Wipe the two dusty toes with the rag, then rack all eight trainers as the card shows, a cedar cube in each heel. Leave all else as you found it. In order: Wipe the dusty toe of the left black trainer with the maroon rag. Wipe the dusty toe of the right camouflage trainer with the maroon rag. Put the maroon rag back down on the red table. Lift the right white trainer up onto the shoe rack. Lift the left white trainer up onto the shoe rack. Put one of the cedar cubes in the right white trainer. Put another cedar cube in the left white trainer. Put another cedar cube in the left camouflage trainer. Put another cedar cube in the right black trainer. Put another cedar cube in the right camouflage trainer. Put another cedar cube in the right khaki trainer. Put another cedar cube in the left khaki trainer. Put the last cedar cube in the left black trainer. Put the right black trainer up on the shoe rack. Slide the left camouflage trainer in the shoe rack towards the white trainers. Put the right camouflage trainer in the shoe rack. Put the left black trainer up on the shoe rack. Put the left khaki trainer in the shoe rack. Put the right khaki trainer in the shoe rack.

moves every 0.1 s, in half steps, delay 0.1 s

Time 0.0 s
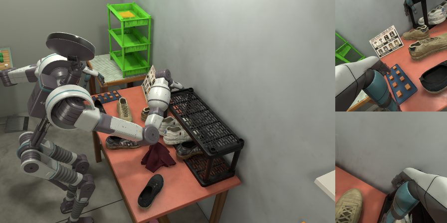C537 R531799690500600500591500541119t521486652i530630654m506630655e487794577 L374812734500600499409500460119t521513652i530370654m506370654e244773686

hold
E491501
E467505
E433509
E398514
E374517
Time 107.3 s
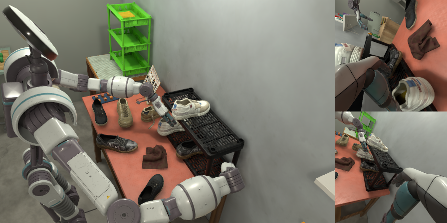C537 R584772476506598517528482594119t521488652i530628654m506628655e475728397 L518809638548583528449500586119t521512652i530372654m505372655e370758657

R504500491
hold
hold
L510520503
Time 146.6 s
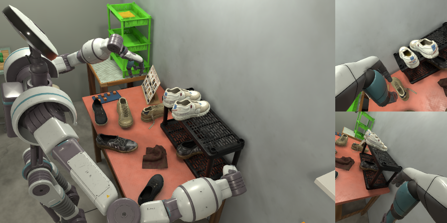C537 R585772474505598517529483594119t521488652i530628654m506628655e475727397 L460735653501600500412501452020t521470653i523414654m508446593e344734675

L407534534499496502500
L425532532
L438530527
L448528527e409428496
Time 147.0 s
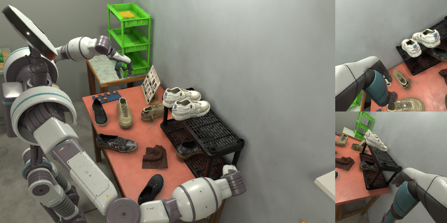C537 R585772474505598517529482594119t521488652i530628654m506628655e475727397 L443742660501600500413501450020t521470653i523414654m508446593e316725676

L458524521e427412499
L469518519502498501500e443406503
L474516516e456394503
L477516515e463366503
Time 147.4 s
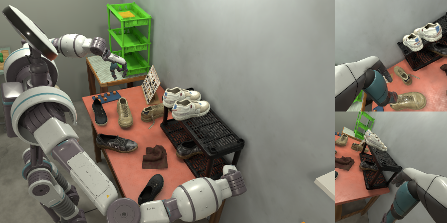C537 R585772474505598517529483594119t521488652i530628654m506628655e475727397 L434746664500600500414500449020t521470653i523414654m508446593e300708676

L478514514e471338499
L479518512e485340494
L474518518e491348486
L458534534e488360476
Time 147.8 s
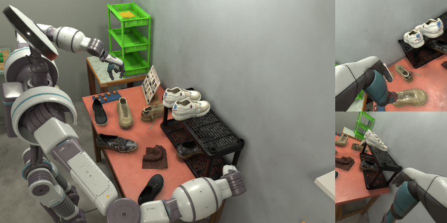C537 R585772474505598517529483594119t521488652i530628654m506628655e475727397 L429750667500600501414500449020t521470653i523414654m508446593e294679676

L440552548498498499500e485378469
L431562558
L430568566
L438572571500498500500
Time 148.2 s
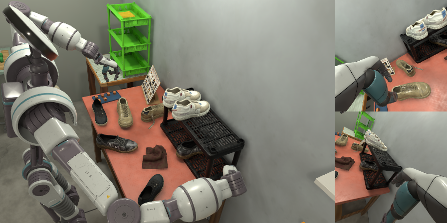C537 R585772474505598517529483594119t521488652i530628654m506628655e475727397 L418760677500600500414500448020t521470653i523414654m508446593e292655670

L444576573
L452578574
L455578576
L459578577
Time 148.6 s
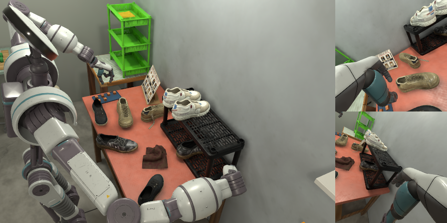C537 R585772474505598517529483594119t521488652i530628654m506628655e475727397 L406776692500600499415500448020t521470653i523414654m508446593e290654669

L465578579
L471580581
L475580583
L480580582
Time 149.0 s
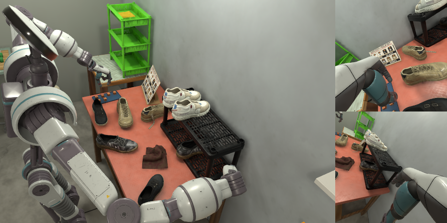C537 R585772474505598517529483594119t521488652i530628654m506628655e475727397 L400790706500600499415500448020t521470653i523414654m508446593e292662672

L485580583
L489582583
L492582583
L494582577
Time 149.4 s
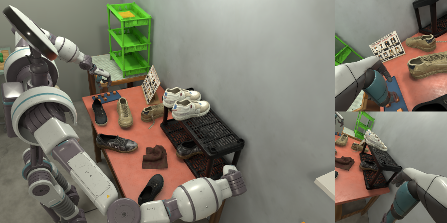C537 R585772474505598516529483594119t521488652i530628654m506628655e475727397 L396809725500600499415499448020t521470653i523414654m508446593e294678676

L495578565e486648482
L498568543e494622481
L498554523
L506526509
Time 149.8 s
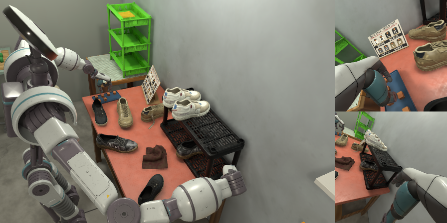C537 R585772474505599516529483594119t521488652i530628654m506628655e475727397 L395823735500600499415499448020t521470653i523414654m508446593e292705673

hold
L503500500
hold
hold
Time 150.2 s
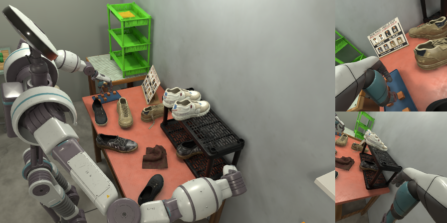C537 R585772474505598517529483594119t521488652i530628654m506628655e475727397 L396826736500600500415500448020t521470653i523414654m508446593e293711672

Le495514494
Le489528487
Le486540482
Le484546478
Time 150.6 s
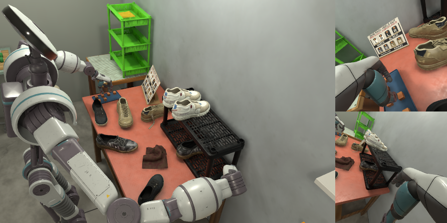C537 R585772474505598517529483594119t521488652i530628654m506628655e475727397 L396826736500600500415500448020t521470653i523414654m508446593e291713671

Le483556473
Le487556473
L499500502e488560469
Le493570465
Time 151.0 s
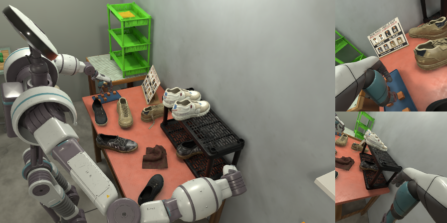C537 R585772474505598517529483594119t521488652i530628654m506628655e475727397 L396826736500600500415500448020t521470653i523414654m508446593e288724666

Le495574462
L500500500e501574461
L498500499e505572462
Le511572461
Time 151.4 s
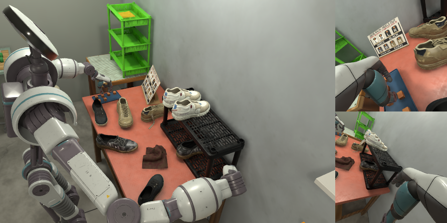C537 R585772474505598517529483594119t521488652i530628654m506628655e475727397 L396827736500600500415500448020t521470653i523414654m508446593e287738658

L497502500e517572460
Le522572459
Le527568460
Le520546472
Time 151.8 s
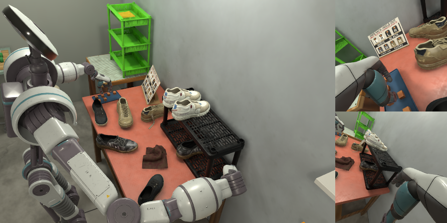C537 R585772474505598517529483594119t521488652i530628654m506628655e475727397 L396826737501600500414501448020t521470653i523414654m508446593e290753650

hold
L500500500
L500500500499500502500
hold
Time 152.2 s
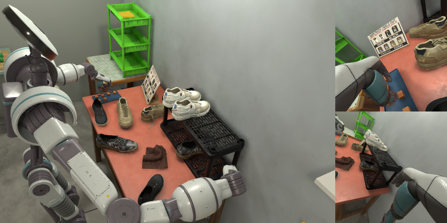C537 R585772474505598517529483594119t521488652i530628654m506628655e475727397 L396826737500600500414500448020t521470653i523414654m508446593e292759646

L500500500
L498520496
L496546495
L496564495
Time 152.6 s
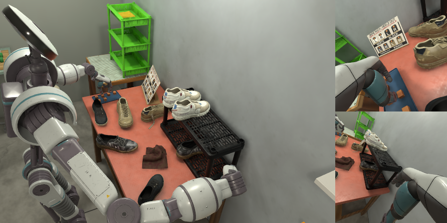C537 R585772474505598517529483594119t521488652i530628654m506628655e475727397 L395829736500600500414500448020t521470653i523414654m508446593e293759646

L497564498t500498500i499499500
L499552502t500495500i500502500
L500538500t500494500i500503500
L500522500
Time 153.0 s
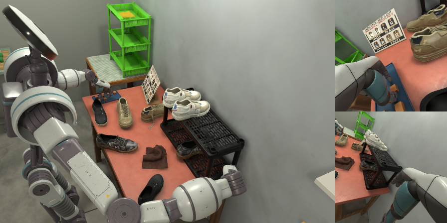C537 R585772474505598516529483594119t521488652i530628654m506628655e475727397 L395841736500600499414500448017t521467653i523414654m508446593e296763644

Lt500496500i500503500
L498502499t500497500i500503500
Lt500496500
Lt500496500i500503500
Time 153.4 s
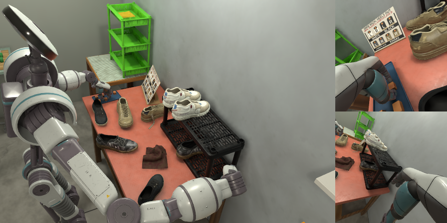C537 R585772474505598517529483594119t521488652i530628654m506628655e475727397 L395843736500600500414500448011t522463653i523417654m508446593e297764644

Lt500496500i501503500
Lt499496500i500503500
Lt500499500i499500500
Lt500496498i500504499m500500498
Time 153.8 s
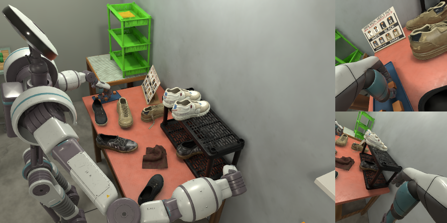C537 R585772474505598517529483594119t521488652i530628654m506628655e475727397 L395843736500600500414500448007t522460653i523420655m508446593e297764643

L500484500t501491497i501509498m500501496
L500460500t502490497i502511497
L511432488502504501500t501490497m500500496
L527416470506510502500m500500496
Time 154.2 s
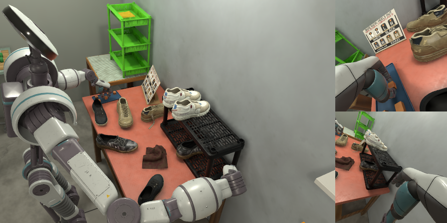C537 R585772474505598517529483594119t521488652i530628654m506628655e475727397 L395837736500600500414500448004t522458653i523421654m509447589e295763644

L545418448508516503500m500500496
L559428432508520506500m500500496
L569442422508522506500
L574450418509524504500m500500496e507498507
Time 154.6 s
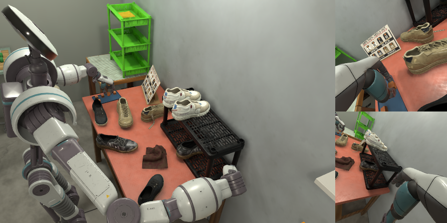C537 R585772474505598517529483594119t521488652i530628654m506628655e475727397 L404822725497600506409500459004t522458653i524421654m509446584e291758646

L575458413508524503500e514504505
L576462412508524503500m500500497
L579464414510524503500m500499498
L579472414510526503500
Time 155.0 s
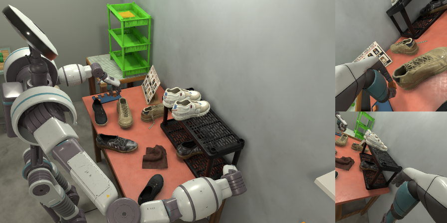C537 R585772474505598517529483594119t521488652i530628654m506628655e475727397 L420813707496599514403500474004t522458652i524421654m509446581e293758647

L580474413510528503500t502490498m500498498
L581474413512528501500
L581478413510528500500e548522505
L581480413510528500500
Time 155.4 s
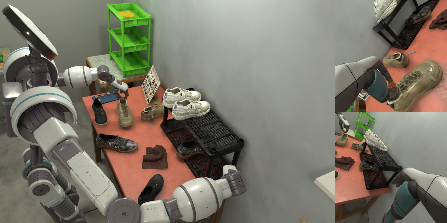C537 R585772474505599516529483594119t521488652i530628654m506628655e475727397 L436807690498597523400499493005t522458653i524421654m509444579e300759650

L582480414511528498500
L582480414513528499500
L582486414513528499500
L582486414512528497500
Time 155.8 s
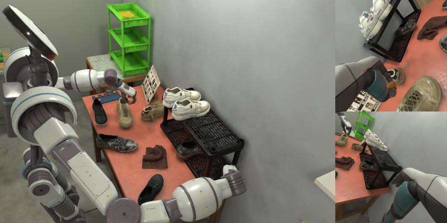C537 R585772474505599516529483594119t521488652i530628654m506628655e475727397 L451804674503595530401499511005t522458653i524421654m509444578e312764651

L582488414511530495500e569528490
L581488415511530495500e571528487
L583490417511530495500
L583492417512528494500
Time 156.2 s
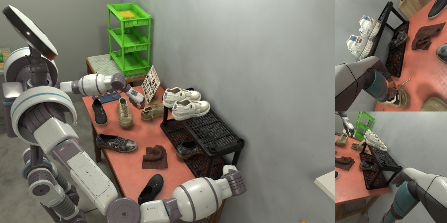C537 R585772474505599516529483594119t521488652i530628654m506628655e475727397 L470801655513592538406499533005t522458653i524421654m509444578e327769649

L584492415512528494500
L582492414512530494500
L583494417510530493500
L583496417510528493500
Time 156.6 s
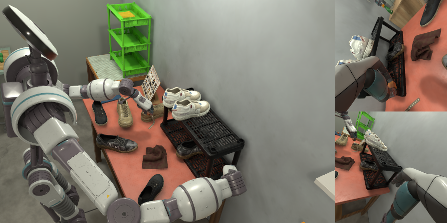C537 R585772474505599516529483594119t521488652i530628654m506628655e475727397 L485799640523588542413499549005t522458653i524421654m509444578e343773647

L583498417509526491500
L583498417509526491500e574516472
L581500418509528491500e574512470
L581502418509526491500
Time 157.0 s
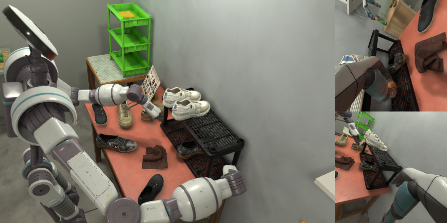C537 R585772474505599516529483594119t521488652i530628654m506628655e475727397 L505798620537583542425499567005t522458653i524421654m509444578e358776642

L585502421507526490500
L583510419506524492500
L586514422504524491500
L586516422504522491500
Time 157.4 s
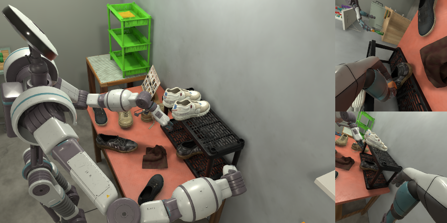C537 R585772474505599516529483594119t521488652i530628654m506628655e475727397 L520799606548578540437499578005t522458653i524421654m509444578e374777636

L584526432504522491500
L578536443504520491500
L561542463503516492500
L542542483501510496500
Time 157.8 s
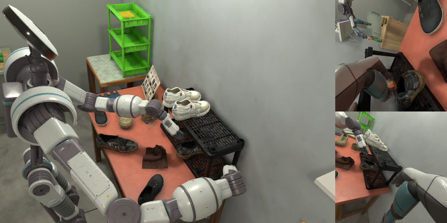C537 R585772474505599516529483594119t521488652i530628654m506628655e475727397 L540804590559573534450500587005t522458653i524421654m509444578e389775629

L521530498500506497500
hold
hold
hold
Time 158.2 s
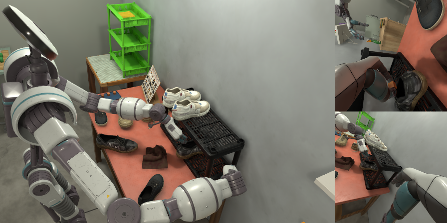C537 R585772474505598516529483594119t521488652i530628654m506628655e475727397 L544809589562572532454500589005t522458653i524421654m509444578e393775627

L506518495500496500500
L514534488500494500500
L515540489
L514532501t501493498i501507498
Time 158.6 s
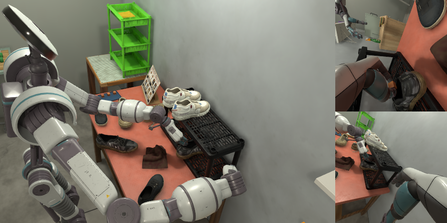C537 R585772474505599516529483594119t521488652i530628654m506628655e475727397 L546813587561572533452500588005t522458653i524421654m509444578e394776624

L511524505500498500500t500497499i500503499
L506518505t500501500i500499500
L503510502
Lt500501500i500499500
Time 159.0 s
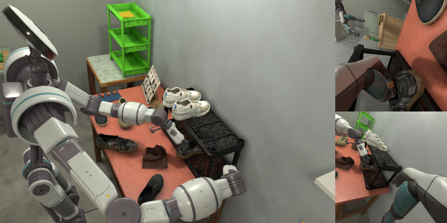C537 R585772474505598516529483594119t521488652i530628654m506628655e475727397 L548818588560572534451500587007t522459653i523419654m509444578e396776622

Lt500501500
Lt500503500i499498500
Li500498500
Lm500500501
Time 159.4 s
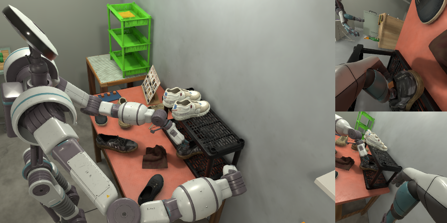C537 R585772474505598517529483594119t521488652i530628654m506628655e475727397 L548818588560572534451500587010t522461653i523418654m509444578e396776622

Lt500504500i500499500m500501506
Lm500500507
Li500501500m500500507
Lm500499505
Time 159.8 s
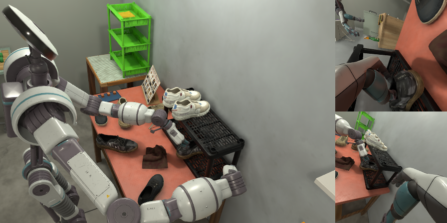C537 R585772474505598517529483594119t521488652i530628654m506628655e475727397 L548818588560572534451500587014t522465653i523416654m509445584e396776622

L498498499t500501500m500500503
L491480496m500500503
L480460493m500500503e486506505
L460442498499496502500
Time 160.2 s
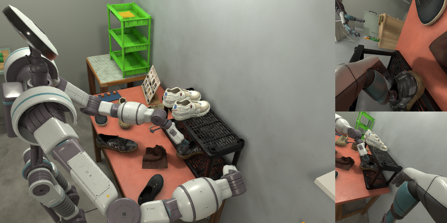C537 R585772474505598517529483594119t521488652i530628654m506628655e475727397 L547816588560572534451500587015t521466653i523417654m509444589e395777622

L439438510498490506500t500503500i499498500m500500502
L424446534497484508500t500504500i499496500m500501502
L415460552495482506500
L410480563494480508500
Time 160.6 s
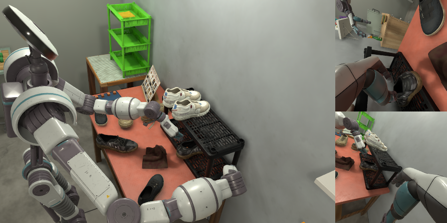C537 R585772474505598517529482594119t521488652i530628654m506628655e475727397 L536805590556574537446500584018t521468653i523416655m509445591e387778626

L409484568494478508500m500501501
L412486570494478508500
L411490572493476510500e424506524
L413494573491476509500
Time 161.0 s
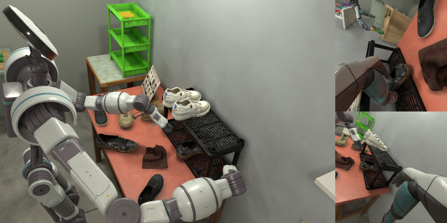C537 R585772474505598517529483594119t521488652i530628654m506628655e475727397 L515801605546579541433500574020t521470653i522414655m509446593e371780633

L414496574491474509500
L415496577491474509500
L415498577491474509500
L415502577491474509500
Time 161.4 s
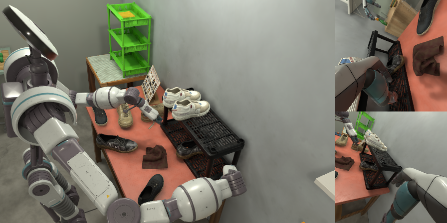C537 R585772474505598517529482594119t521488652i530628654m506628655e475727397 L497800621534584542421501561020t521470653i522414655m509446593e355780638

L417502578491474509500
L417502578490474507500e425488515
L418502579488472506500
L418504579488472506500
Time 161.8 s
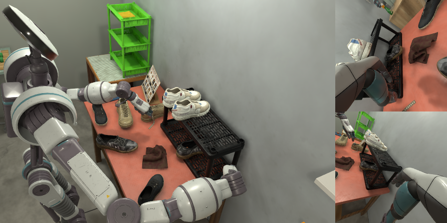C537 R585772474505598517529483594119t521488652i530628654m506628655e475727397 L479801636522589541411501546020t521470653i522414655m509446593e339777643

L420504580491472506500
L418506579489472505500
L418506579489472505500
L419506582488474503500
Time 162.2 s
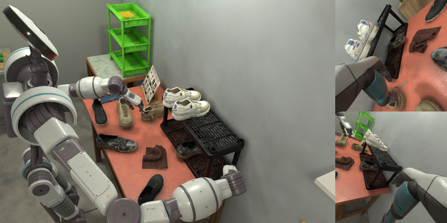C537 R585772474505598517529483594119t521488652i530628654m506628655e475727397 L462802653511592537404501527020t521470653i522414655m509446593e323773646

L419508582488474503500e432474502
L420510583488472503500
L421510581489472502500
L420510580489472502500
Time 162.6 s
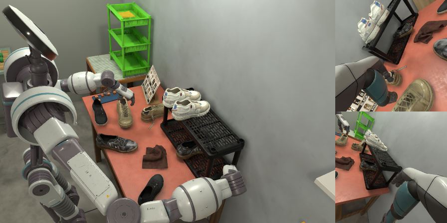C537 R585772474505598517529482594119t521488652i530628654m506628655e475727397 L446803669503596529400500509020t521470653i522414655m509446593e309767647

L419512582487474501500
L419512582487474501500
L419514585488474499500e449482488
L419514582490474500500e456488483
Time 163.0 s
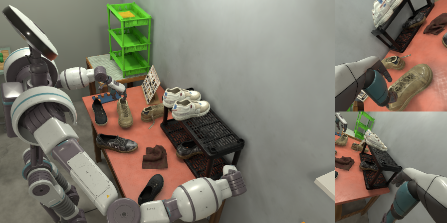C537 R585772474505598517529483594119t521488652i530628654m506628655e475727397 L429806686498598520400500490020t521470653i522414655m509446593e296761646

L419518582491476499500
L420516580491476499500
L417522581490476497500
L420522580490476497500
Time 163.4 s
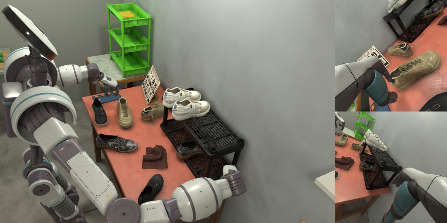C537 R585772474505598517529483594119t521488652i530628654m506628655e475727397 L412810702497599512404500473020t521470653i522414655m509446593e287758643

L420526580491478499500
L421530579492480497500
L422534577492480497500
L427542570492480497500
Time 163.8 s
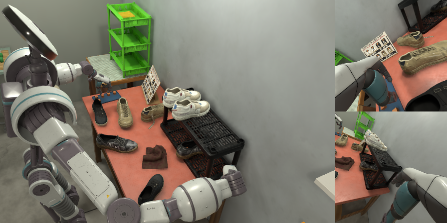C537 R585772474505598517529483594119t521488652i530628654m506628655e475727397 L396815718498600504409500459020t521470653i522414655m509446593e282757640

L438546561495484496500
L458546541497488498500
L476540522498492499500
L491524509
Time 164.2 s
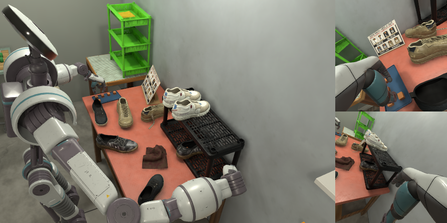C537 R585772474505598517529483594119t521488652i530628654m506628655e475727397 L385823729500600500414500450020t521470653i522414655m509446593e282758639

L497510500502498501500
hold
hold
L498528499
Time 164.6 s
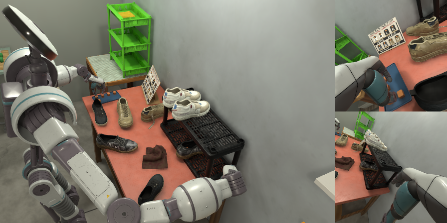C537 R585772474505598517529483594119t521488652i530628654m506628655e475727397 L384826730500600500415500448020t521470653i522414655m509446593e282759638

L497554498
L498570496
L500560500500500500500t500498500i500501500e521528488
L500548500t500495500i500504500
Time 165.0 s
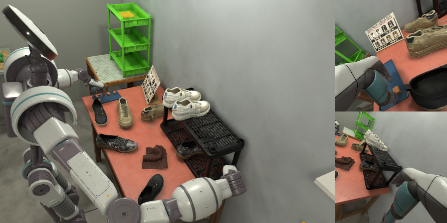C537 R585772474505598516529483594119t521488652i530628654m506628655e475727397 L384835729500600500415500448020t521470653i522414655m509446593e284762637

L498536499
L502516501t500496500i500504500
Lt500496500i501504500
Li501504500
